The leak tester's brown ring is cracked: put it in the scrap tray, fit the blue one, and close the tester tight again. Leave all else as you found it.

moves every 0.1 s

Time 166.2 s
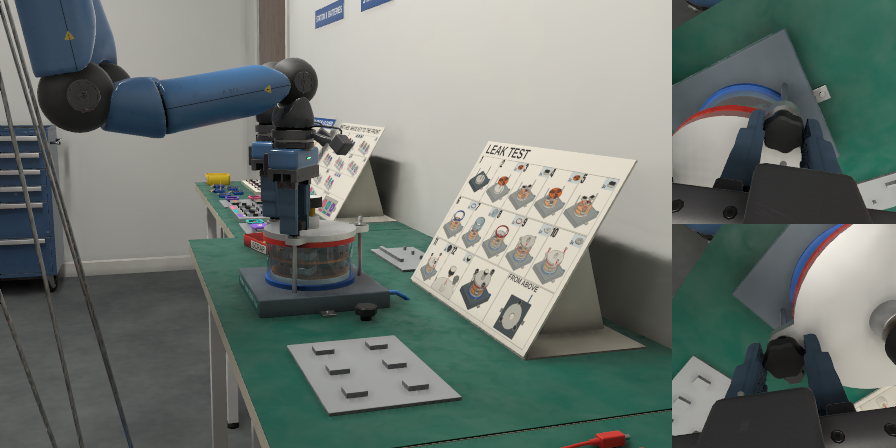C510 R483553524501600501538499592035e413500484 L472553562500600500538500592034e393497575

R500500499500549501500 L499500500500549500500
R500500499500557501500 L499500500500557500500
R500500499500558500500 L500500500500557500500
R500500499499558500500 L500500500500557500500
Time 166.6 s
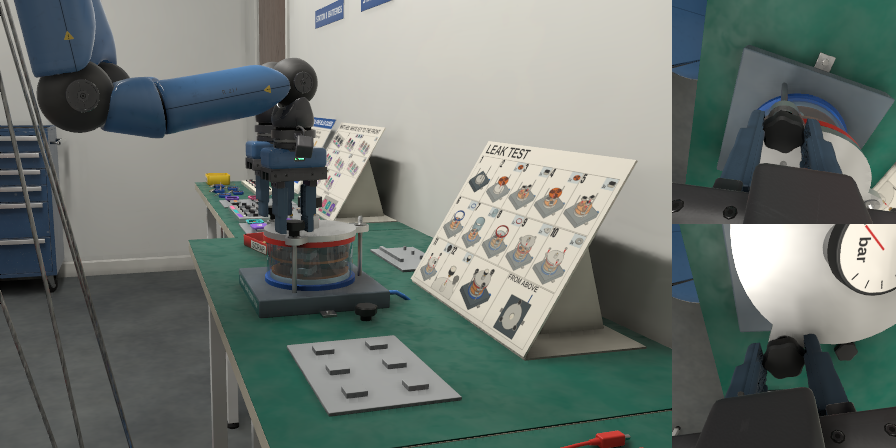C510 R483553523501600501595499532035e413500484 L472553561500600500595500532034e393497575

R500500499499558501500 L500500501500557500500
R501500499500558501500 L501500501500557500500
R501500499500558501500 L501500501500557500500
R501500499500558501500 L501500501500557500500
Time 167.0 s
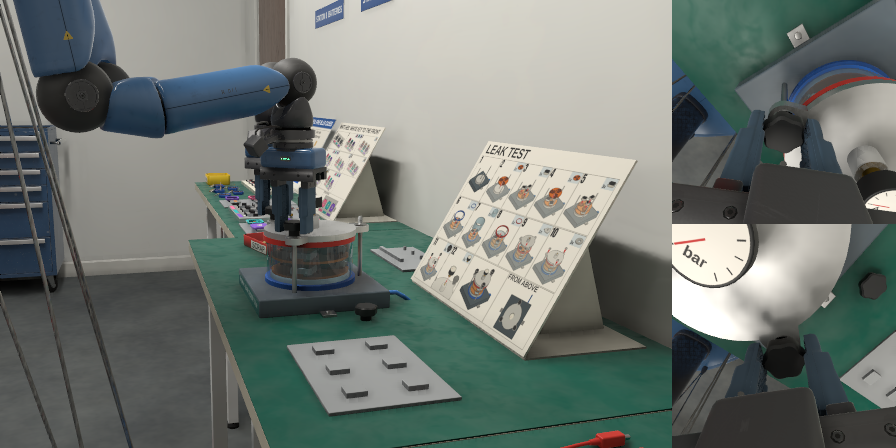C510 R483553523501600500585499448035e413500484 L471553561500600500585500448034e393497575

R501500499500558501500 L502500501500558500500
R501500499500558501500 L502500500500557500500
R501500499500558501500 L502500500500557499500
R501500499501558501500 L502500500500558499500
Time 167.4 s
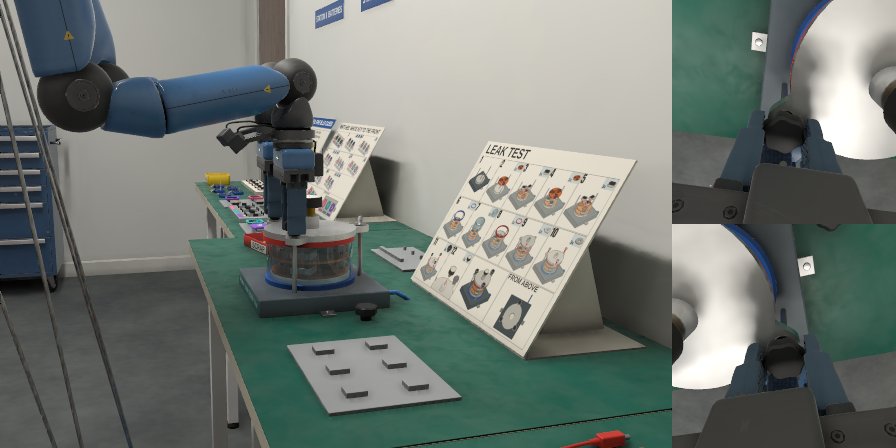C510 R483553524501600500515500401035e414500484 L471553562500600500514500401034e393497575

R501500499501558500500 L503500500500557499500
R501500499501558500500 L503500499500557499500
R501500499501558500500 L503500499500557499500
R501500499500558500500 L503500499500557499500
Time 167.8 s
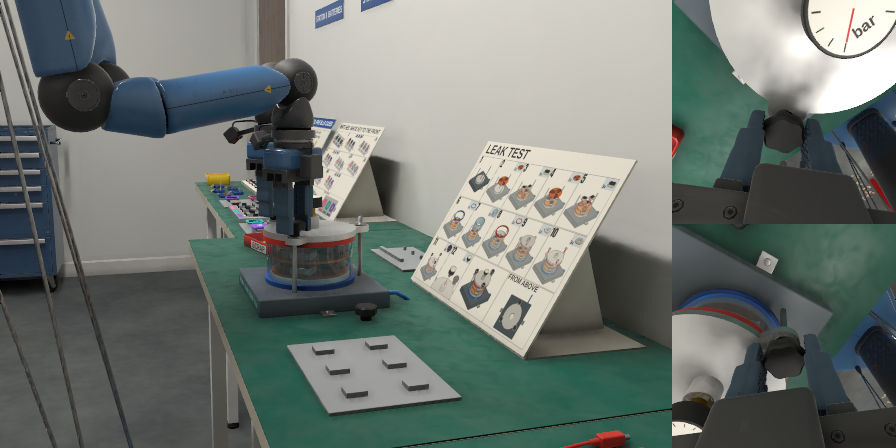C510 R483553524500600500434500425035e414500484 L471553562500600500434500425034e393497575

R501500499500558500500 L502500498500557499500
R501500499501558500500 L502500498500557500500
R501500498500558500500 L502500498500558500500
R501500498500558500500 L502500497500558500500
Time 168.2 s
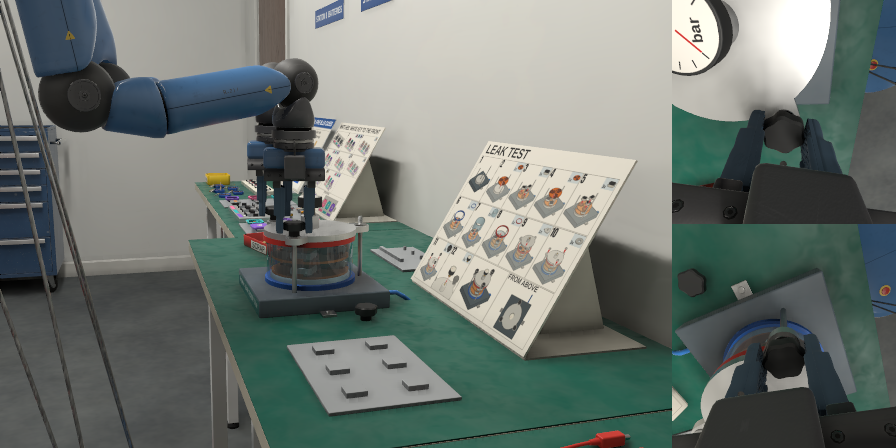C510 R483553524500600500400500502035e414500484 L472553562500600500400500503034e393497575

R501500498500558500500 L501500497500557500500
R501500498500558500500 L501500497500557500500
R501500498500554500510 L500500497500553500510
R500500498500533500506 L500499498500533500507
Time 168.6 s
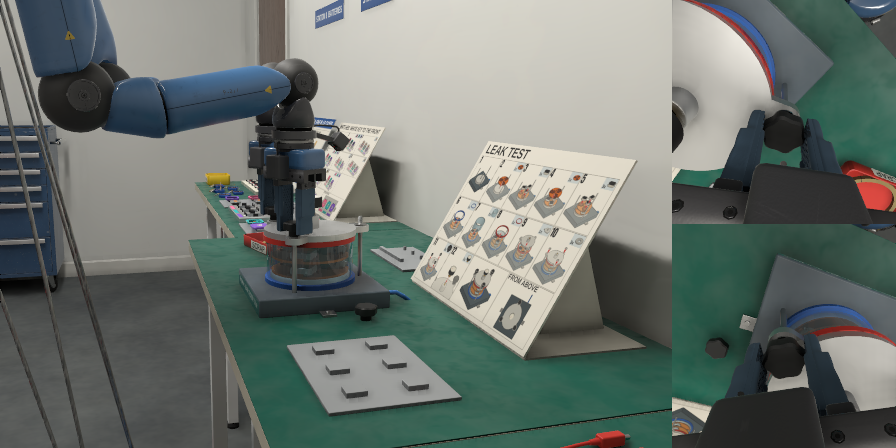C510 R483553524500600500432500573035e414500484 L472553562500600500432500573035e393497575

R500500498500512500500
R500500499500502500500
R500499500500496500500 L500500499500496500500
R500499501500475500500 L500500500500476500500
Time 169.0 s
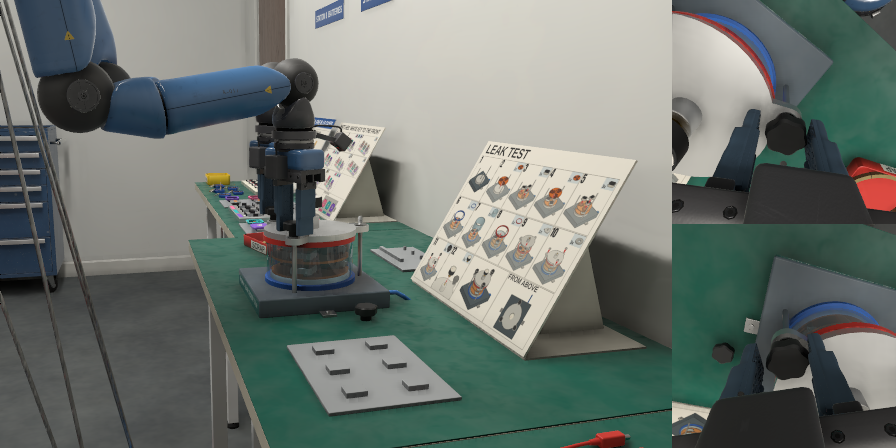C510 R483553523500600500430500571041e414500484 L472553561500600500430500571041e393497575

R500500501500454500500 L500500501499454500500
R500500500500445500500 L500500500499444500500
R500500500500443500500 L500500500500443500500
R500499500500443500500 L500500499500443500500
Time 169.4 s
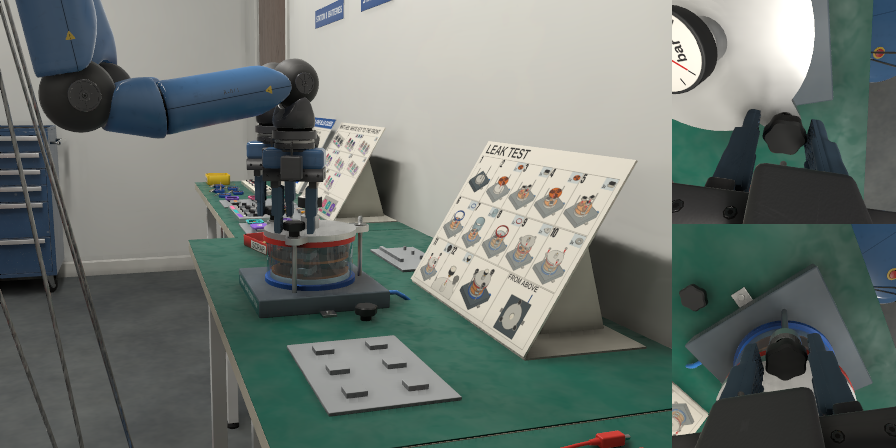C510 R483553523500600500400500496041e414500484 L472553562500600500400500496041e393497575

R500499500500443500500 L500499499500443500500
R500500500500443500500 L499499500500443500500
R500500500500443500500 L499500501500443500500
R500500500500443500500 L500500501500443500500
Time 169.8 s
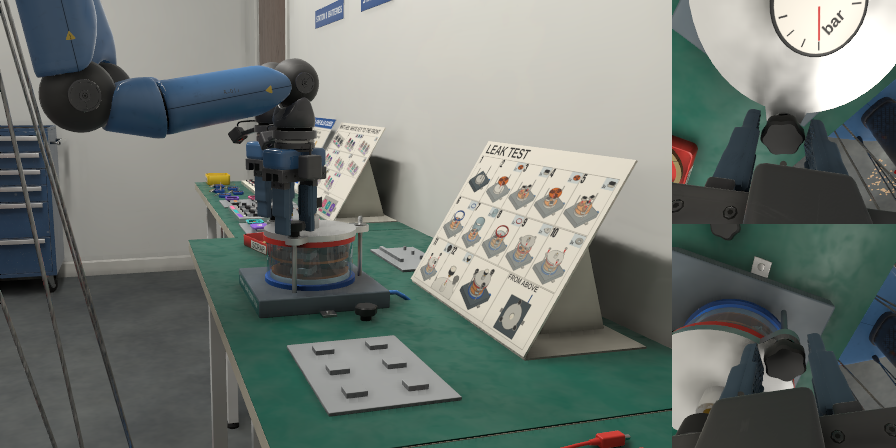C510 R483553523500600500439500421041e414500484 L472553562501600500439500421041e393497575

R500500500500443500500 L500500500500443500500
R499500500500443500500 L500500499500443500500
R499500500500443500500 L500500500499443500500
R500499500500443500500 L500499500499443500500
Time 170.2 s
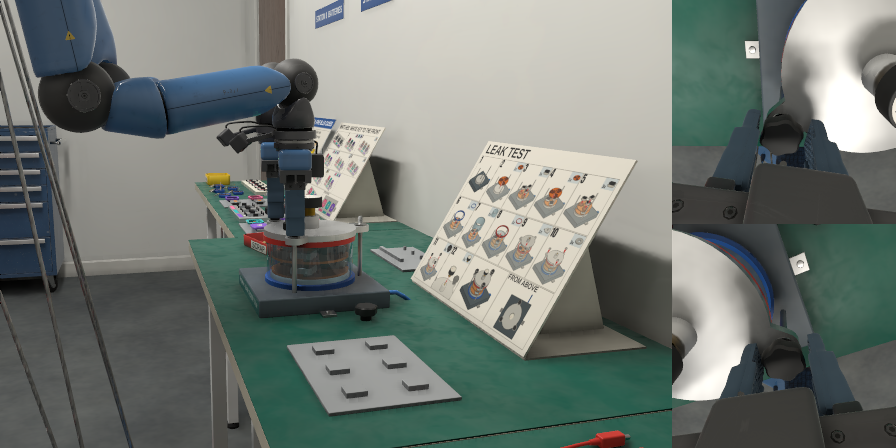C510 R483553523500600500521500402041e414500484 L472553562500600500521500402041e393497575

R500499500500443500500 L499500500500443500500
R500500500500443500500 L500500500500443500500
R500500500500443500500 L500500500500443500500
R500500500500443500500 L500499500500443500500
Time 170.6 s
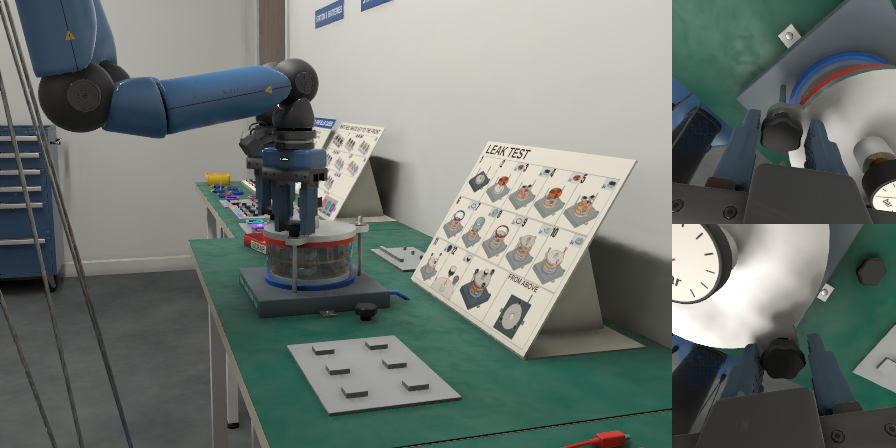C510 R483553523500600500588500453041e414500484 L472553562500600500588500453041e393497575

R500500499500443500500 L500499500500443500500
R500500499500443500500 L500500500499443500500
R499499500500443500500 L500500500499443500500
R499499500500443500500 L500500500500443500500
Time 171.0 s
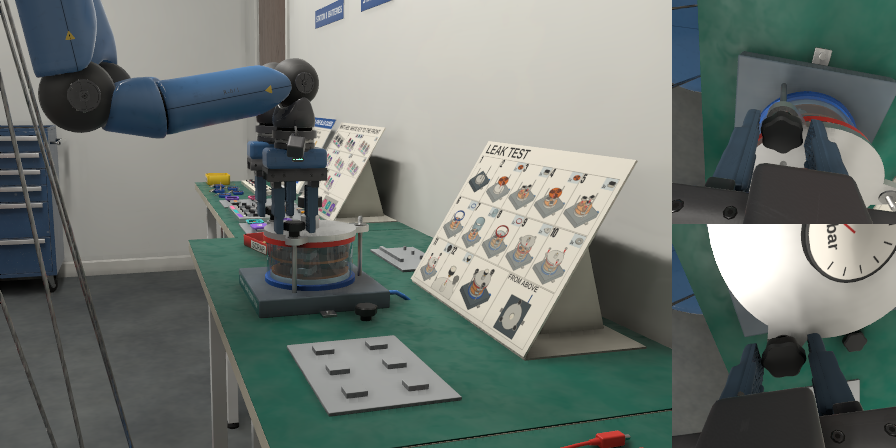C510 R483553523500600500593500538041e414500484 L472553562500600500593500537041e393497575

R500500500500443500500 L500500500500443500500
R500500500500443500500 L499500500500443500500
R500500500500447499470 L499499500500447500470
R500500500500467499500 L500499500500467500500
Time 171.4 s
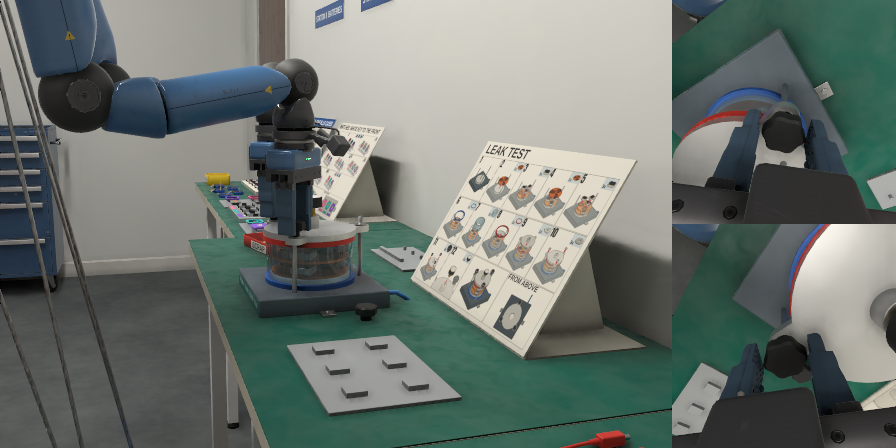C510 R483553523501600500538500593041e414500484 L472553562500600500538500593041e393497575

R500500500500489500500 L500500500500489500500
L500500500500498500500
hold
R500499500500500500500
hold
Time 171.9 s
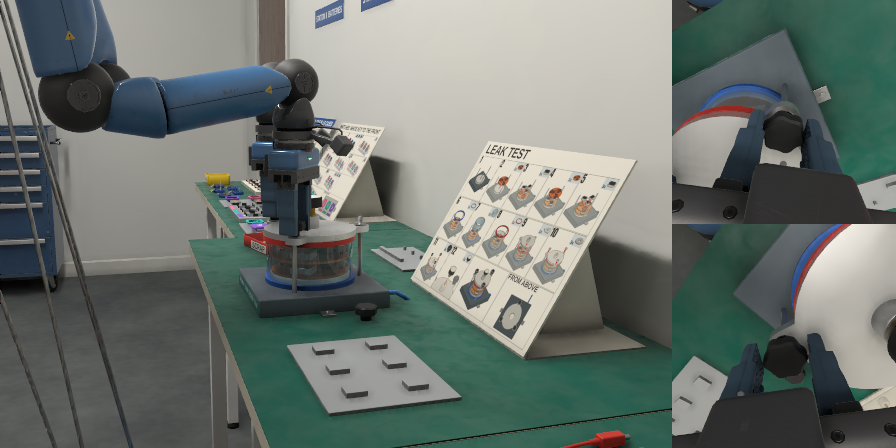C510 R483553523500600500534500594040e414500484 L472553562500600500534500594034e393497575

hold
hold
hold
R499500499500523500500 L500500500500523500500
R499500499500547500500 L500500500500547500500
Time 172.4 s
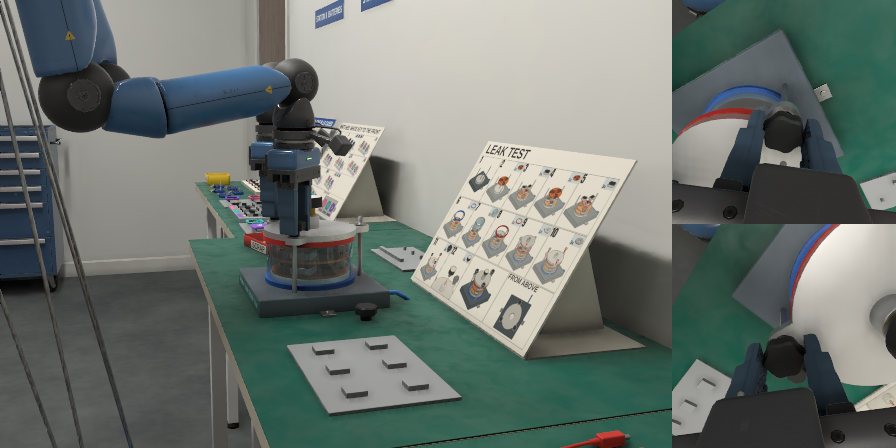C510 R483553523500600500547500588035e414500484 L472553562500600500547500588034e393497575

R499500500500554500500 L500500500500555500500
R500500500500555500500 L500500500500555500500
R500500500500555500500 L500500500500555500500
R500500500500555500500 L500500500500555500500
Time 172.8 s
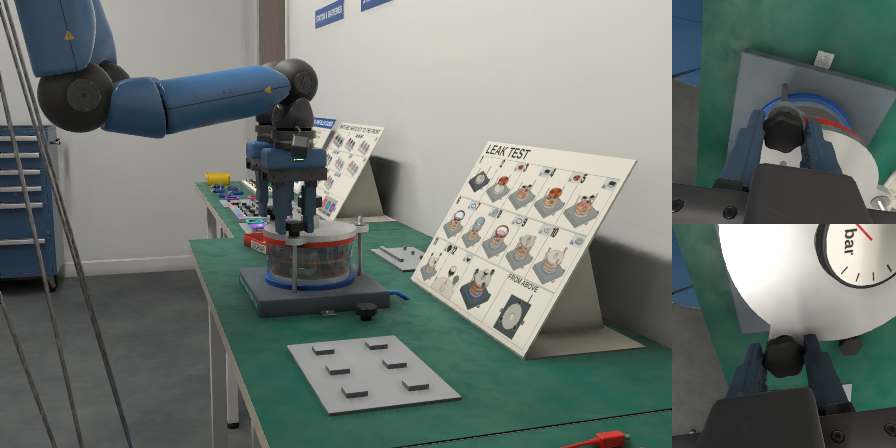C510 R483553523501600500597499525035e414500484 L472553562500600500597500524034e393497575

R500500500500555500500 L501500500500555500500
R501500500500555500500 L501500500500555500500
R501500500500555500500 L501500500500555500500
R501500500500555500500 L501500500500555500500
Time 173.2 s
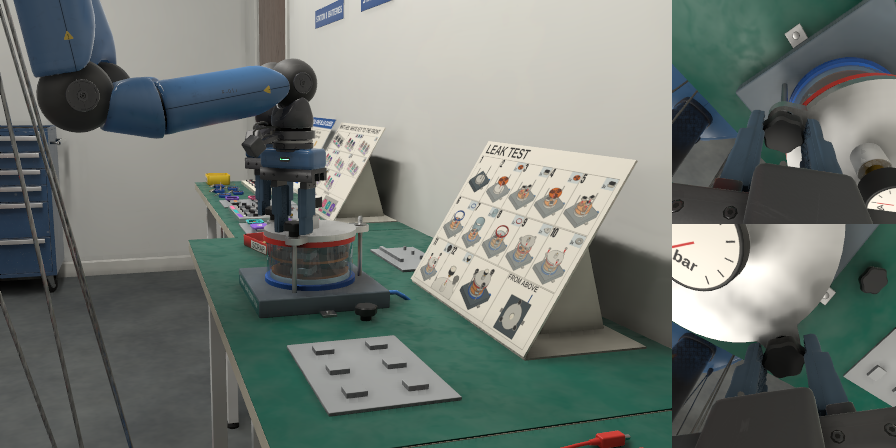C510 R483553523500600500583500444035e413500484 L471553562500600500583500444034e393497575

R502500500500555500500 L502500500500555500500
R502500500500555500500 L502500500500555499500
R502500500500555500500 L502500500500555499500
R502500500500555500500 L502500500500555500500
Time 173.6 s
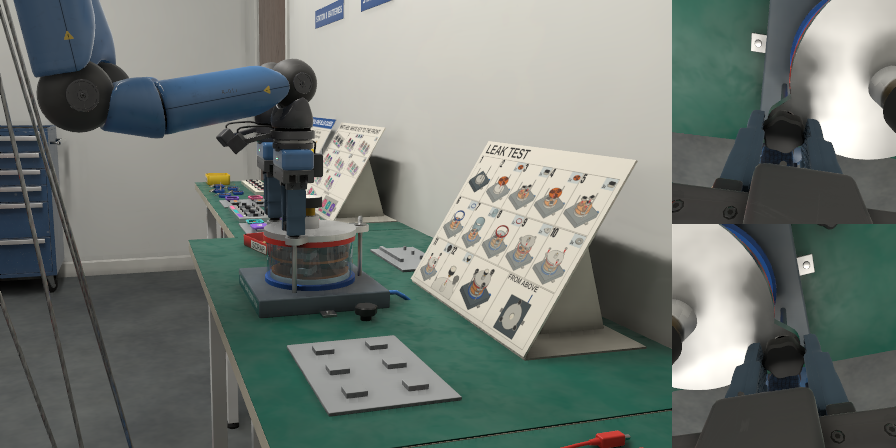C510 R483553524500600500514500401035e414500484 L471553562500600500514500401034e393497575

R502500499500555500500 L502500499500555500500
R502500499500556500500 L502500499500555500500
R502500499500556500500 L502500499500555500500
R502500498500555500500 L502500499500555500500
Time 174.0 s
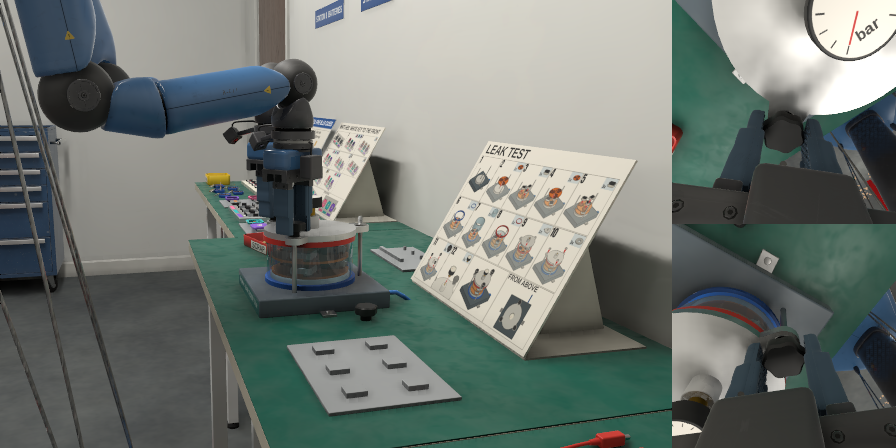C510 R483554524500600500435500424035e414500484 L471553562500600500436500424034e393497575

R502500498500555500500 L502500498500555500500
R502500498500555500500 L502500498500555500500
R502500498500555500500 L502500498500555500500
R501500498500554500500 L501500498500554500500
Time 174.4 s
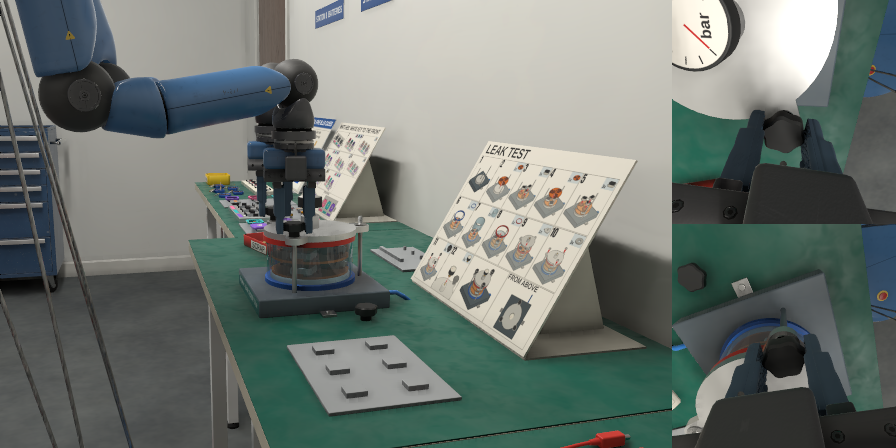C510 R483554524500600500400500496035e414500484 L472553562500600500400500496034e393497575

R501500498500552500500 L501500498500552500500
R501500497500547500500 L501500498500547500500
R500500498500538500500 L501500498500538500500
R501500499499527499500 L500500498500527500500
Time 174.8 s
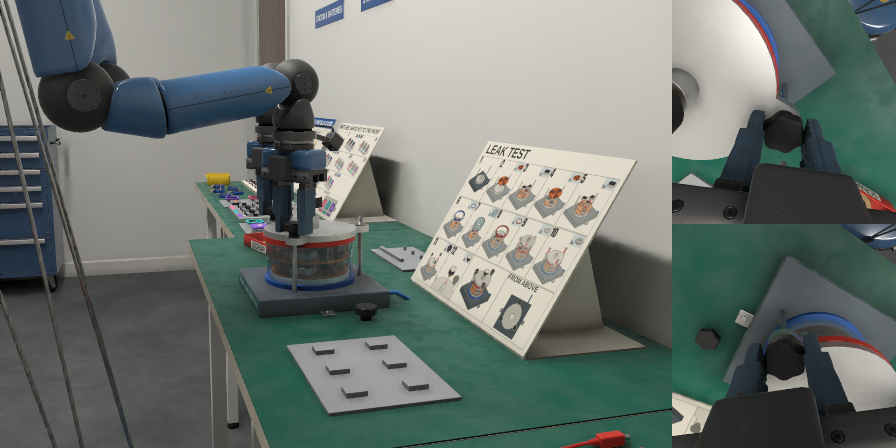C510 R483554523500600501420500560034e414500484 L472553562500600500420500560034e393497575

R501500499500515500500 L500500498500516500500
hold
hold
R501500499500502500512 L501500499500501500511
hold
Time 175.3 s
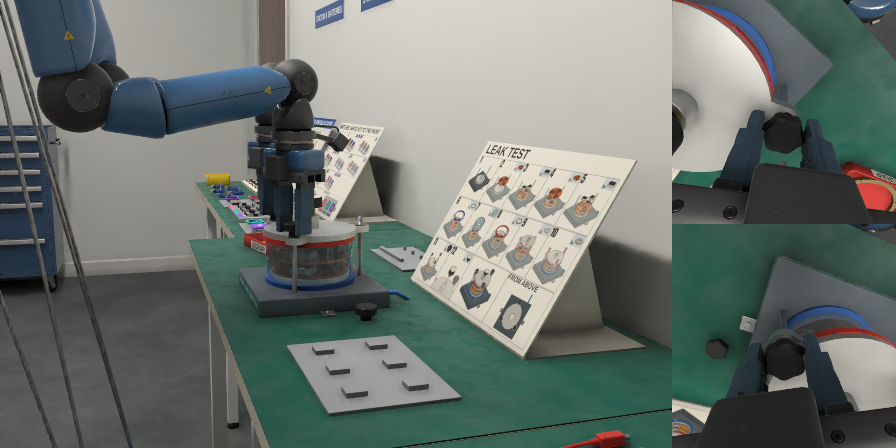C510 R483554524500600501428500569034e414500484 L472553562500600500428500569035e393497575

hold
hold
hold
hold
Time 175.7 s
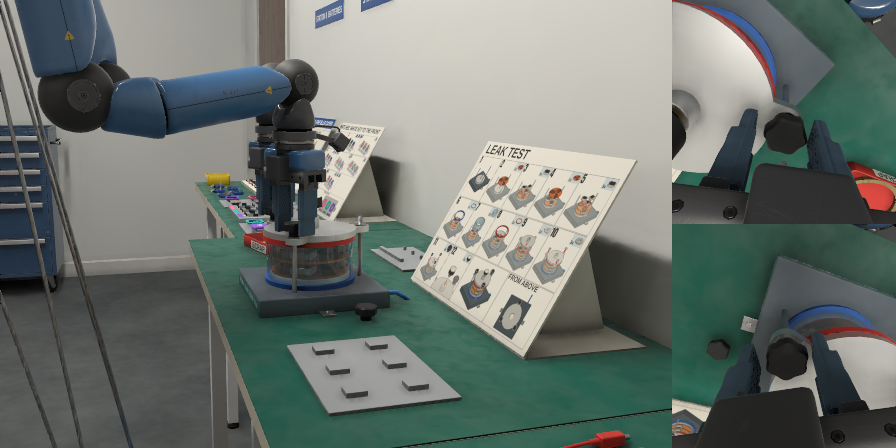C510 R483554523500600501429500570046e414500484 L472553562500600500428500570046e393497575

hold
hold
hold
hold
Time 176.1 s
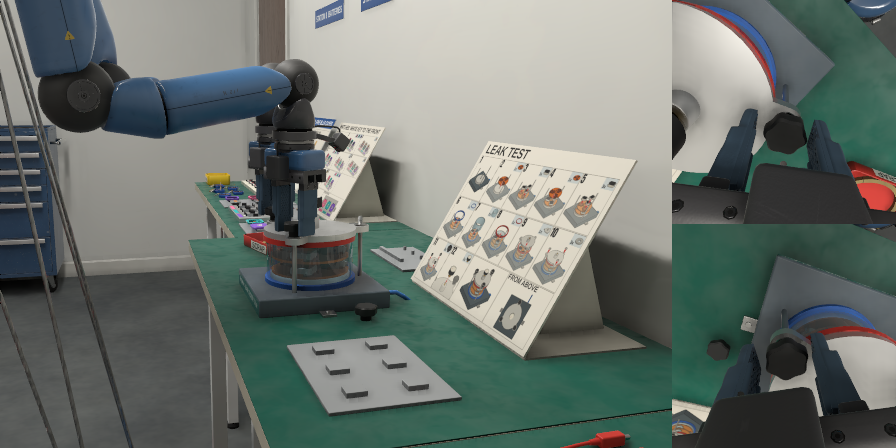C510 R483554523500600501429500570046e414500484 L472553562500600500428500570046e393497575

hold
hold
R499489501 L500491500
R499478501500498500505 L499483500500499500529
R501470500500493499500 L499480502500495500500
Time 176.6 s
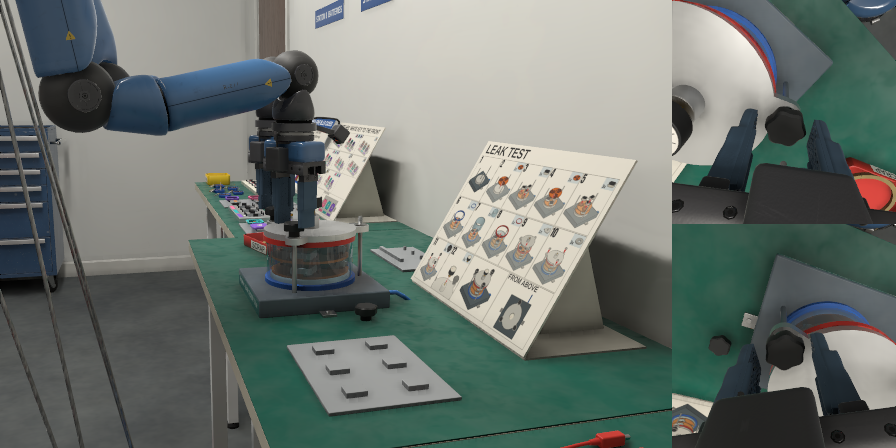C510 R483549524500600501428500569046e414500484 L472550562500600500428500569046e393497575

R504469498500485500500 L498482505500489500500
R511478496499471500500 L498486509500481500500
R519489493499459500500 L497491512500475500500
R523495491500453500500 L496497514500470500500
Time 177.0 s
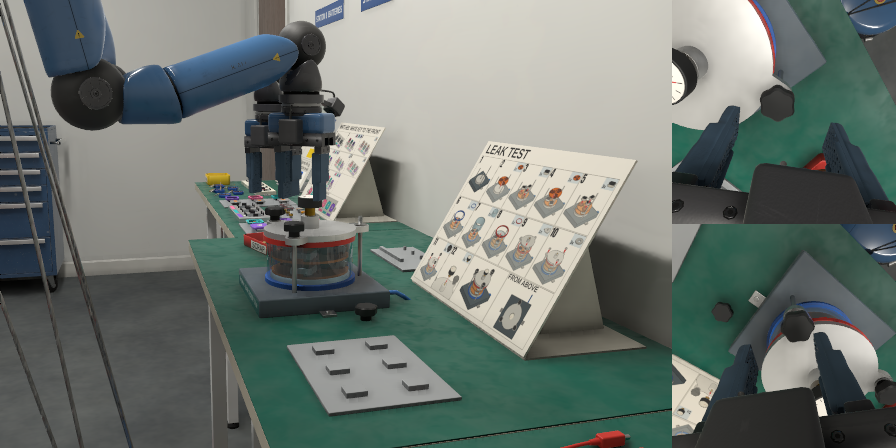C510 R488539522501600500406501534051e418499486 L471543565501600500412501548075e392497576

R526497490500452500500 L495502516500466501500
R527499490500452500500 L495503517500464500500
R527500490500452500500 L495503517500464500500
R524503490500452500500 L495504516500464500500
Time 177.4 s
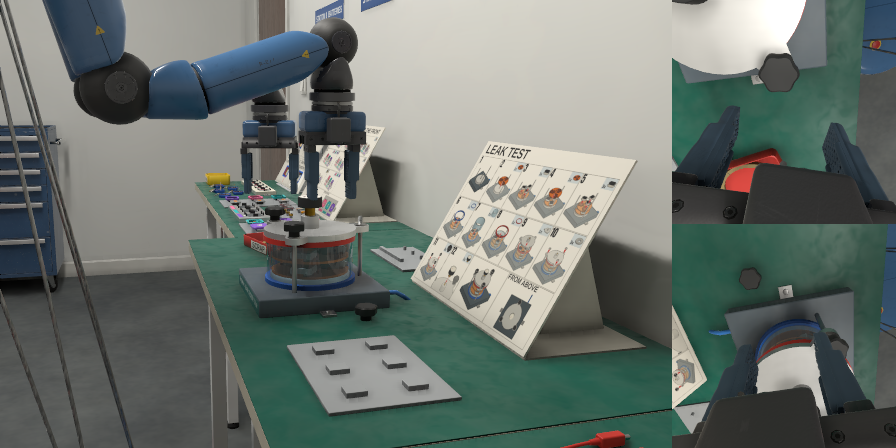C510 R500539517500600500407500463051e427497488 L469544573500600500400500496075e390498578

R521506491500452499500 L495504517500463500500
R519510493500452499500 L495503517500463500500
R516513494499452500500 L495503517500463500500
R512516495499452500500 L495504516500464500500
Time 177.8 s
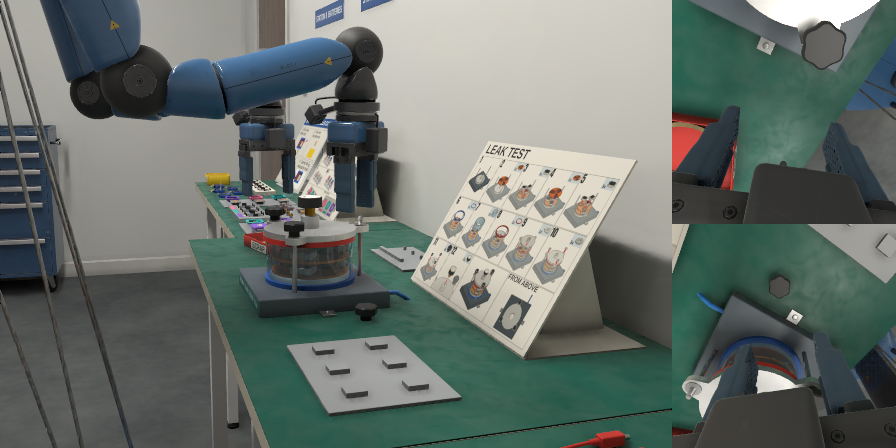C510 R508543514500600500456500410051e433495488 L467546580500600500418500443075e387499580

R509519496500452499500 L495504516500464500500
R508521497500452499500 L496503517500464500500
R505524498500452500500 L495503517500464500500
R503527499500452500500 L495503516500464500500
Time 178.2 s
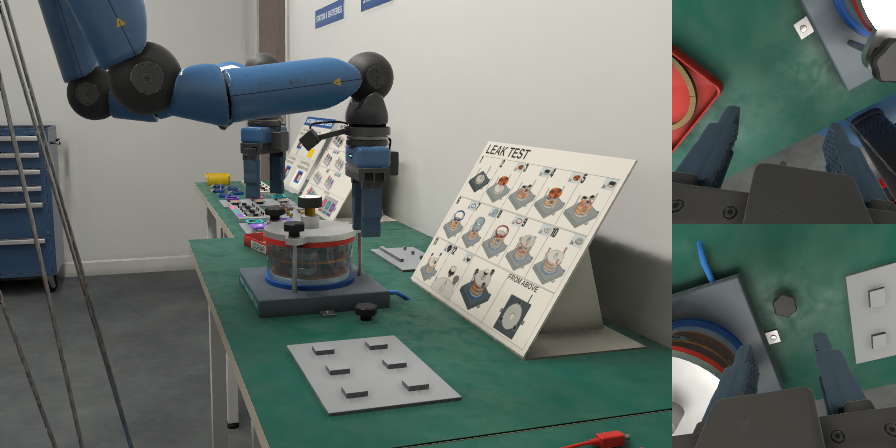C510 R512553513500600500528500404051e435494489 L464548587500600500461500408075e385499581

R501528499500453500500 L495503516500465500500
R500529499500453500500 L495503514500469501500
R500528500500454499500 L496503512500474501500
R500524500500460499500 L498502510500479500500
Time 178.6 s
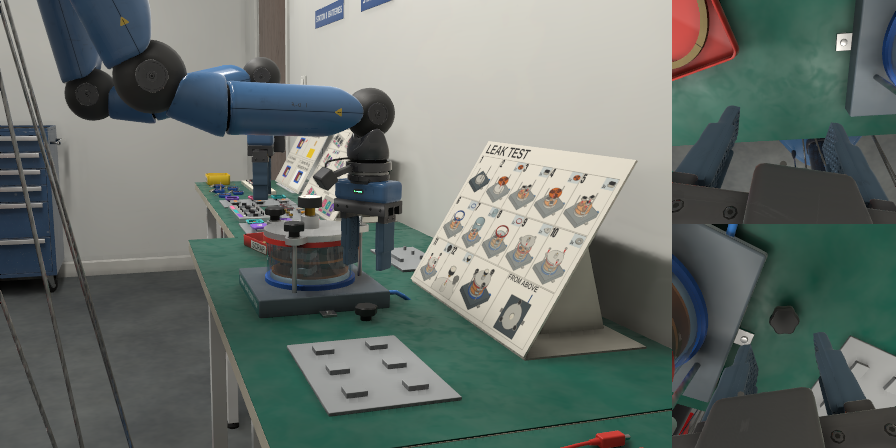C510 R512566512500600500584500446051e437494489 L462549594500600499508499400075e384499582

R500520500500468500500 L498502508500484500500
R500517500500479500500 L498501505501489500500
R499514500500490500500 L499500503501492500500
R500508500500496500500
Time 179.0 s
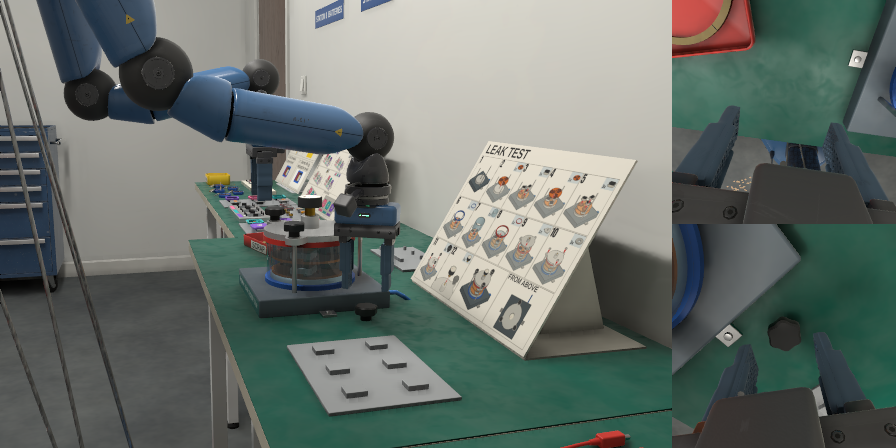C510 R512574512500600499597500477051e439493489 L462550596500600500527500404075e384499583

L500500501500499500500
R500500500
hold
hold
hold
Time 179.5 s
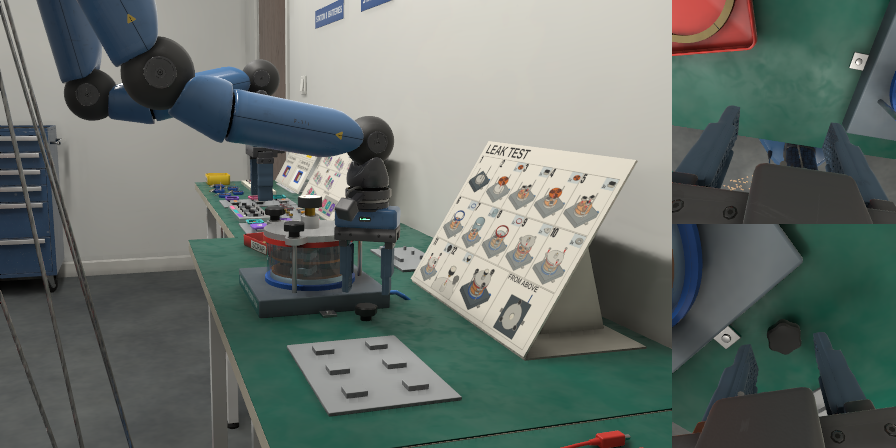C510 R512575512500600499598500478051e439492490 L462550597500600500528500404075e384499583

R500511500500500500493
R500522500
R500521500
R500515500
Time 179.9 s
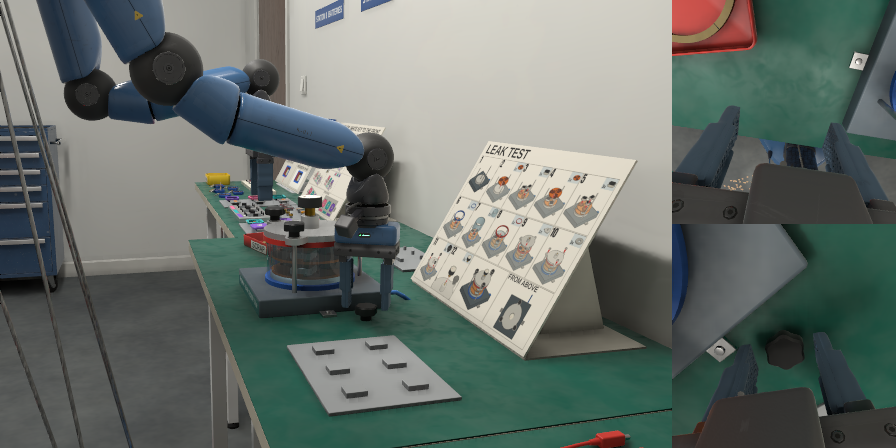C510 R512582512500600499598500478051e442491491 L462550597500600500528500404075e384499583

R500508500
R500503499500500499479
hold
hold
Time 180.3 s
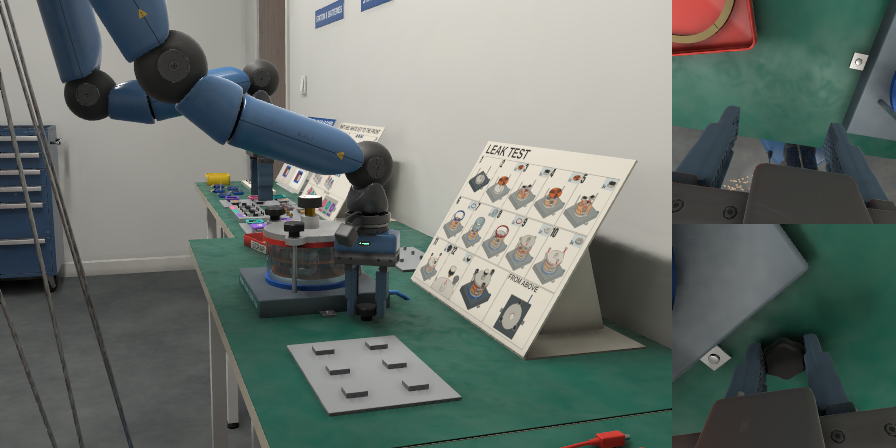C510 R512584512501600499598499478035e443490491 L462550597500600500528500404075e384499583

R500500500
hold
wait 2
R500496500
R500491500500499500500
